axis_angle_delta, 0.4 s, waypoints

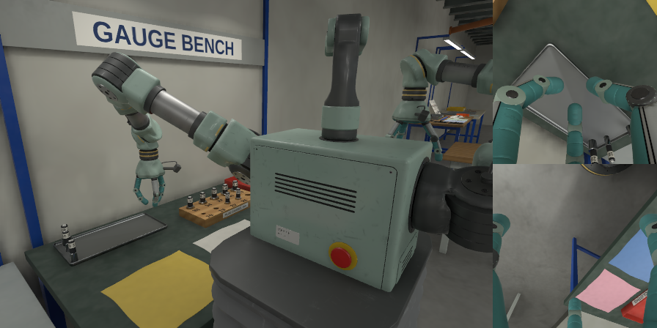R 452 -21 1181, 0 0 -100, 0 100 0, 142, tips 0 -82 147, 71 41 147, -71 41 147. L 13 642 990, 0 1 -100, -27 -96 -1, 30, tips 0 23 147, 20 -11 146, -20 -11 146. Base. Camera -481 -213 1372, 73 63 -26, 65 -76 0

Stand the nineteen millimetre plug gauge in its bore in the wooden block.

right position: 0.0 0.0 0.0; rotation: -0.98 0.21 -0.04 0.1
left position: -16.4 2.3 0.0; rotation: -1.00 -0.03 -0.03 0.6; gripper: 3.0; thumb: 0.0 0.0 0.0; index: 0.0 0.0 0.0; middle: 0.0 0.0 0.0
base: 0.0 0.0 0.0
